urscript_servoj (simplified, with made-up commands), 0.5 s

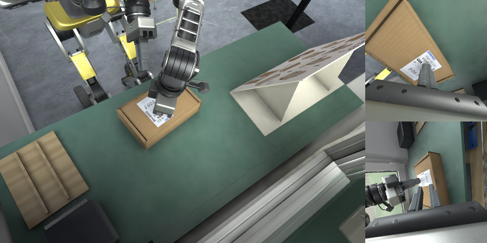R joints 127 -1 -108 114 -101 99 24, 414 -17 126, 73 -36 -58, -64 -7 -77, 16. L joints 99 -5 -88 40 104 -94 92, 541 -43 80, -8 -16 -98, 72 -69 5, 0. Torso joints 218. Base. Camera 788 -218 663, -29 32 -90, 58 81 11
right: servoj([2.2144, -0.0144, -1.8880, 1.9863, -1.7635, 1.7236, 0.4245])
right: rq_move(217)
left: servoj([1.7213, -0.0828, -1.5356, 0.6984, 1.8171, -1.6417, 1.6082])
left: rq_move(255)
set_torso([0.218])
set_base([0.000, 0.000, 0.0000])

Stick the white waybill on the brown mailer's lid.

right: servoj([2.3494, -0.0456, -1.8593, 1.9888, -1.6250, 1.6910, 0.4208])
left: servoj([1.7064, -0.0526, -1.5369, 0.7738, 1.8137, -1.6208, 1.6501])
set_base([0.000, 0.000, -0.0004])
